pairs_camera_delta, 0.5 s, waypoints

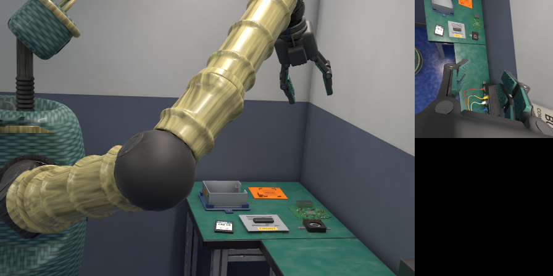R 220 -109 1228, 34 73 59, 94 -22 -27, 69. Base. Camera 1430, 6 -97 -23

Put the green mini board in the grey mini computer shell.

position x=+35 y=+60 z=+181 rotation rx=-9.3 ry=-6.7 rz=+4.2 | base forward=+0 left=+0 turn_left=+0.0
